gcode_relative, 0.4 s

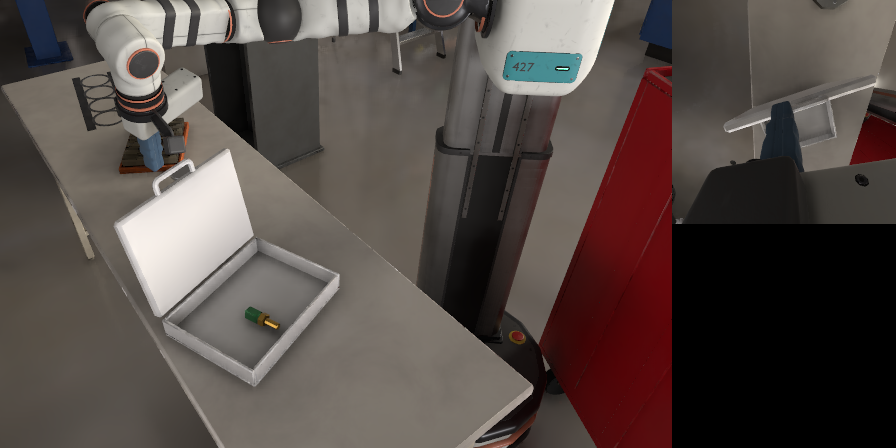R 280 -607 1028, -23 -15 -96, -88 45 14, 0. Camera 974 -243 1505, -76 -8 -64, -11 99 0

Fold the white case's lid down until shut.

G91 G1 X-5.4 Y-10.5 Z-1.8 A-0.5 B0.7 C0.1 S0.0
